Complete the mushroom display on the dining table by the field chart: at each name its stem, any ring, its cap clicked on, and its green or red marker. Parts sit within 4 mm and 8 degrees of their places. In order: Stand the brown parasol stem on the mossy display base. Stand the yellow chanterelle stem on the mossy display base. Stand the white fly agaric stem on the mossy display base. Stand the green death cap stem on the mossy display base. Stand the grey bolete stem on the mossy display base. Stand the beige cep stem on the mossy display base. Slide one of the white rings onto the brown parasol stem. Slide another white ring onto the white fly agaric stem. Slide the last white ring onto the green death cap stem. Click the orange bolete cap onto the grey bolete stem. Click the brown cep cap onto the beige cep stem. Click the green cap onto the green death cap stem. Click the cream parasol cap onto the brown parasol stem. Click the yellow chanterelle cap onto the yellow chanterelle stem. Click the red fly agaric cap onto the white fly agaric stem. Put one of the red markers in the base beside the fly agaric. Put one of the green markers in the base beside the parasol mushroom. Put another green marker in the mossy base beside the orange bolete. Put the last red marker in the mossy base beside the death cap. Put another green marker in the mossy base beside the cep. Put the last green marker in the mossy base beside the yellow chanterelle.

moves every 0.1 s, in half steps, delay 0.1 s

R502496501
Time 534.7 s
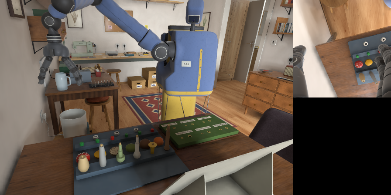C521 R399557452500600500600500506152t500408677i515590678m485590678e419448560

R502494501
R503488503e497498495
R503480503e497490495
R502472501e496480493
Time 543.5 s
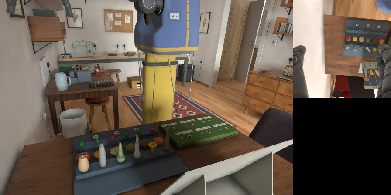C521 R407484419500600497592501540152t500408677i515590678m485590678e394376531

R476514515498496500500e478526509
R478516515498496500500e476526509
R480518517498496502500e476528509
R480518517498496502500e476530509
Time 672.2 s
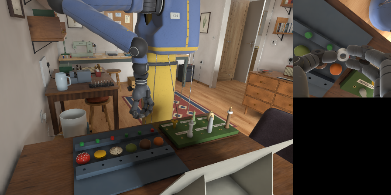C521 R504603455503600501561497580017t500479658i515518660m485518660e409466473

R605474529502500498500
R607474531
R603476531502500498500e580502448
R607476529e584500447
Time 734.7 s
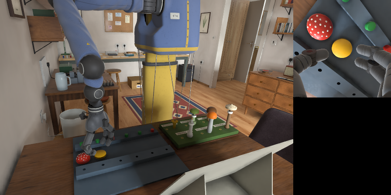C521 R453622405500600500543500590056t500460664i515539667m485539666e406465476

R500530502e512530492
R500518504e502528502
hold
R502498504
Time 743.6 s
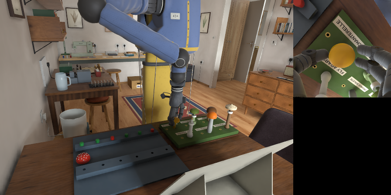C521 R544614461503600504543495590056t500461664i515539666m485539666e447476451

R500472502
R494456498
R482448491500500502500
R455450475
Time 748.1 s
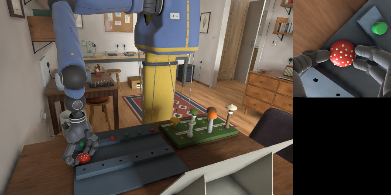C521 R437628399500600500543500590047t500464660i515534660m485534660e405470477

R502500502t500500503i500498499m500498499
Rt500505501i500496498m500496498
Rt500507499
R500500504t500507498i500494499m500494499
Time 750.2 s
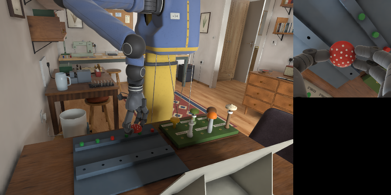C521 R497599419499600499543501590047t500464661i515534661m485534660e415461468

R601468537502500498500e553498462
R599470537e557500462
R601470537e559496462
R601470537
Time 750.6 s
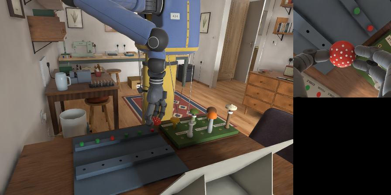C521 R519593426500600499543501590047t500464661i515534661m485534660e427460460

R601470537
R599470535
R601476537e575498464
R601482537e585498463
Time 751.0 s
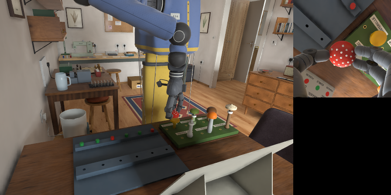C521 R541588434500600499543500590047t500464661i515534661m485534660e443459451

R599492535
R589504533
R565518524
R538528515
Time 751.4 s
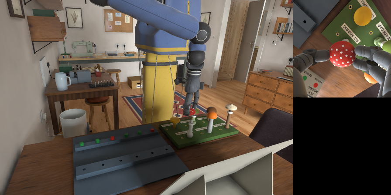C521 R559589440500600499543500590047t500464661i515534661m485534660e460462445

R516528510
R506518506
hold
R502500504
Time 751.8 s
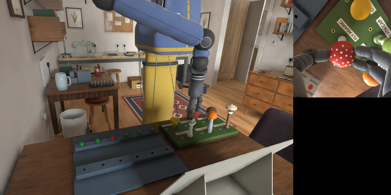C521 R562594441500600500543500590047t500464661i515534661m485534660e462465445

hold
hold
hold
R500500502
R500504502
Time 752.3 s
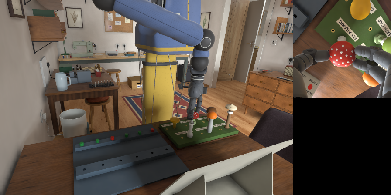C521 R562594441501600500543500590047t500464661i515534661m485534660e462465445

R500506502
R502506502
R502506502
R500506502
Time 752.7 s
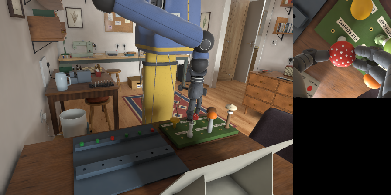C521 R562596441501600500543500590047t500464661i515534661m485534660e463466445

R500504502e500502500
R500504504e502502500
R502504504e502504500
R500506502
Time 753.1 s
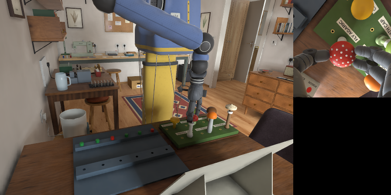C521 R562598441501600500543500590047t500464661i515534660m485534660e463467445

R500506502
R500508502
hold
hold
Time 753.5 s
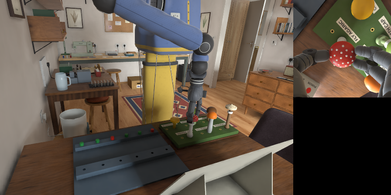C521 R562599441501600500543500590047t500464660i515534660m485533660e463467445

R500498502
hold
hold
Rt500509497m500493499
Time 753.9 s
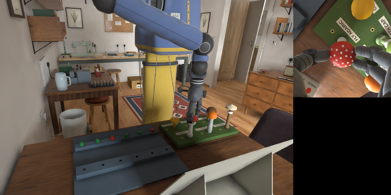C521 R562598441501600500543500590048t500463660i515534660m485533660e463467445

hold
hold
Rt500504498i500496499m500496499
R500498502t500499500i500499500m500499500
Rt500499502i500501501m500501501
Rt500497505i500503503m500503503
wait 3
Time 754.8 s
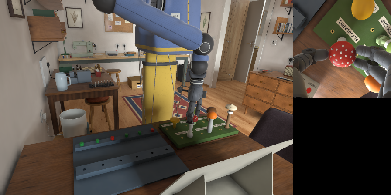C521 R562599441501600500543500590054t500460665i515537663m485536663e463467445

Rt500501499i500501502m500501502
Rt500501498m500501501
hold
R502490502
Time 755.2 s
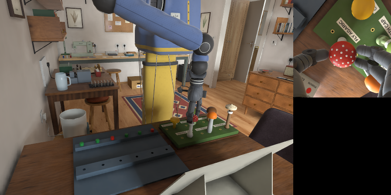C521 R562599441501600500543500590054t500462664i515538665m485537664e463467445

R502480502
R500466502
R500450504
R500444504
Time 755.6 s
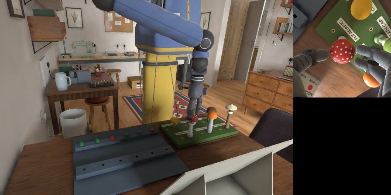C521 R561592441501600499543500590054t500462663i515538665m485537664e461464445

R502448504
R502460502
R502474502
R502486502
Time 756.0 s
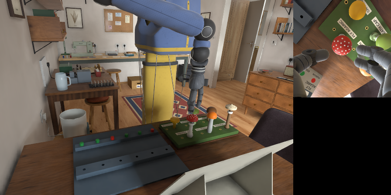C521 R562584441501600499543500590054t500462663i515538665m485537664e460459445

hold
R500496502
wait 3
Rt500499500
Rt500493506i500507505m500507506
Rt500476513i500523512m500523513
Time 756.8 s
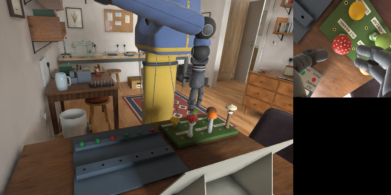C521 R562583441501600500543500590054t500461664i515538665m485538664e460459445

Rt500463514i500537514m500537514
Rt500458507i500542507m500542507
Rt500471501i500526502m500526502
hold
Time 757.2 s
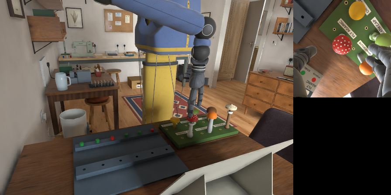C521 R562583441501600500543500590141t500418678i515581679m485581679e460459445

Rt500494498i500506499m500506499
Rt500498499
Rt500503499i500497499m500497499
R498498504t500512500i500488500m500488500
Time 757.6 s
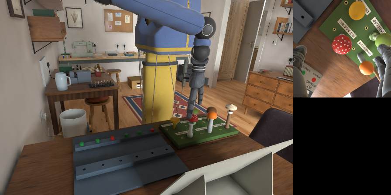C521 R562583441501600500543500590152t500409676i515590678m485590678e460459445

R496498504500498500500t500513500i500488500m500488500
R490498504500496500500t500511500i500489500m500489500e492494502
R486500506500496500500t500507500i500489500m500489500e484494504
R480500507500496500500t500506500i500489500m500489500
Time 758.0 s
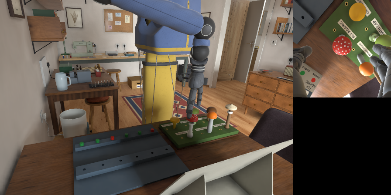C521 R560583441501600500541500591129t500424677i515575678m485575678e459458445

R476502509502494500500t500505500i500489500m500489500
R472504509502490500500t500506500i500489500m500489500
R468504509502488500500t500507500i500488500m500489500
R464504509500488498500t500508500i500488500m500489500
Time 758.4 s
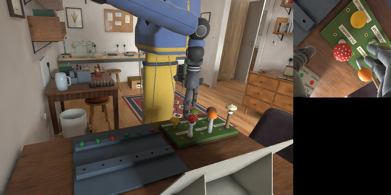C521 R554584442501600501536499593108t500431677i515561678m485561678e453458447

R462506511500486498500t500509500i500488500m500488500
R462506511502484500500t500509500i500488500m500488500
R464506509502484500500t500509500i500488500m500488500
R466506509502484500500t500509500i500488500m500488500
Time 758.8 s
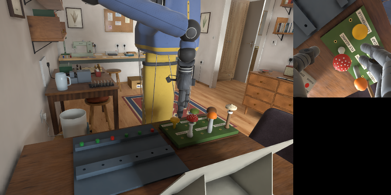C521 R546586444501600502525498597083t500441677i515546678m485547678e444459451

R466508509502484500500t500509500i500488500m500488500
R468508509502486500500t500511500i500488500m500488500
R468508509502486498500t500512500i500495500m500494500
R470508509502484498500t500512500i500495500m500494500e468496515
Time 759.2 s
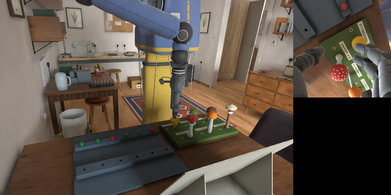C521 R538589445501600504514496599057t500453677i515532678m485533678e438460454

R468508509502484500500t500512500e474496513
R470508509502484500500t500501500i500498500m500498500
R470510509502484500500t500506498i500494498m500494498
R470512509500484500500t500504500i500499500m500499500
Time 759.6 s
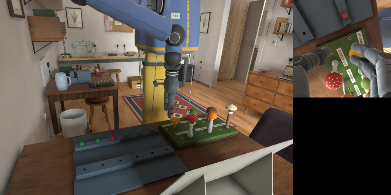C521 R531591447501600506502494600044t500463677i515529678m485529678e433460456

R472512509500484500500t500505500
R472514509502486500500t500504501m500502501
R472516507502486500500t500505499i500497499m500497499
R472518507502484500500t500502500i500501500m500501500
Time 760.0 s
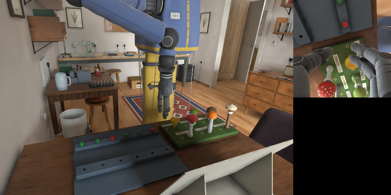C521 R525595448501600507490493599036t500469677i515528678m485528678e428461459

R472518509502484500500
R472520509502484500500
R474524507500484500500t500499500
R476526507500486500500
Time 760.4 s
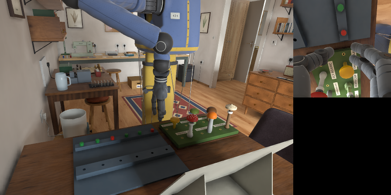C521 R519600449500600509478491597036t500470677i515528678m485528678e425463461

R478528507502486500500
R482530507502486502500e500510500
R486528506500488502500e504508498
R494522504500492500500
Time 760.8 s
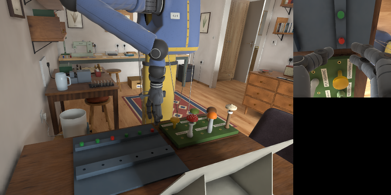C521 R514607450498599510468490594036t500470677i515528678m485528678e425465461

R496520504500494500500
R496516502500494500500
R498512502
R500510504500498500500
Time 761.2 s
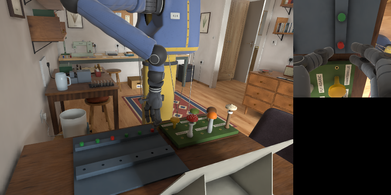C521 R513611450498599510463490592036t500470677i515528678m485528678e426467461

R500508504500498500500
R500504502500498500500
R500502502
hold
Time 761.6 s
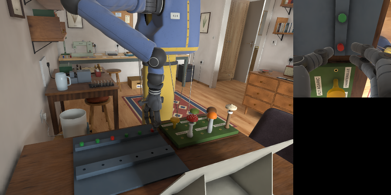C521 R513613450498599511462489592036t500470677i515528678m485528678e426468461

hold
R502496502
hold
R502498502t500504500i500496500m500496500
R502504498t500505500i500495500m500495500
R504510496t500505500i500495500m500495500
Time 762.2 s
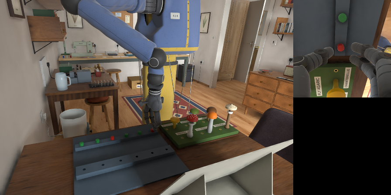C521 R513614450498599511462489592033t500472677i515527678m485527678e427468461

R504518496t500505500i500495500m500495500
R502522498t500505500i500495500m500495500
R502522500t500505500i500495500m500495500
R502514502t500505500i500495500m500495500
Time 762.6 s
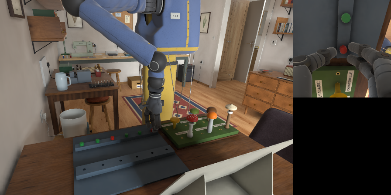C521 R513618449498599511462489592020t500478676i515521678m485521678e429471460

R502506502t500505500i500495500m500495500
Rt500505500i500495500m500495500
Rt500505500i500495500m500495500
Rt500505500i500495500m500495500
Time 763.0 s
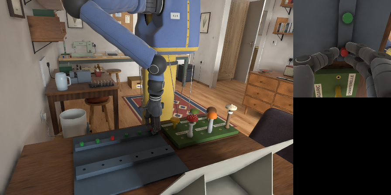C521 R513620449498599511462489592009t500484676i515515678m485515678e429472460

Rt500499500i500495500m500499500
Rt500502499i500498499m500498499
Rt500505498i500497498m500495498
R500496502t500509496i500495497m500494497
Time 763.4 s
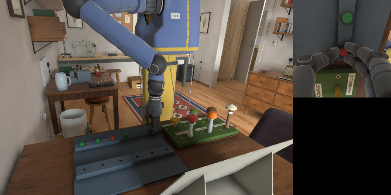C521 R513620449498599511462489592007t500485677i515513678m485514679e429472460

Rt500507497i500496498
Ri500496499m500494498
R502496502
R502494502t500506498
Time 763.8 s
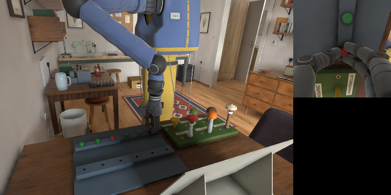C521 R513620449498599511462489592004t500486676i515513678m485513678e429471460

R502486502i500495498
R500474502e496484500
R500464502500498500500t500507497
R504454502m500493497
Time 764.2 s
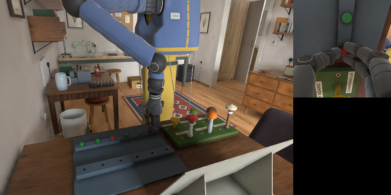C521 R513616449498599510462490592004t500486676i515512678m485513678e428468460

R516444498500494500500
R530440489500490500500
R555446480500484500500
R577458472502482500500
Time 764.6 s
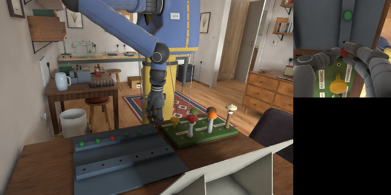C521 R518605447498599510457490590004t500486676i515512678m485513678e430463458

R591470465502480498500e585484456
R597480463502478498500e589486457
R591496467500480498500
R585510467500482498500
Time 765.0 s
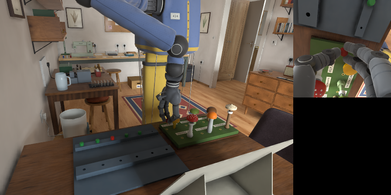C521 R537600439497599511443489582004t500486676i515512678m485513678e449461449

R563530476500486498500
R544544487500488498500
R524548497
R512544504498498500500
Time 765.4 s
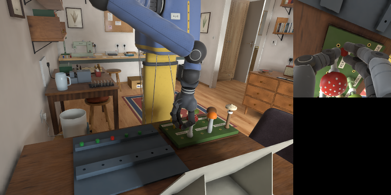C521 R550607434497599512435489575004t500486676i515512678m485513678e462467445

R506532506
R504518504
R502506504
hold
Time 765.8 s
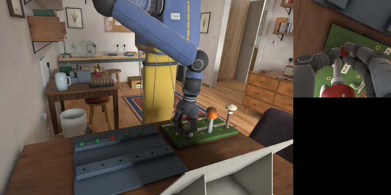C521 R551614435497599511435489575004t500486676i515512678m485513678e464470445

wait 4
R500498502
hold
hold
hold
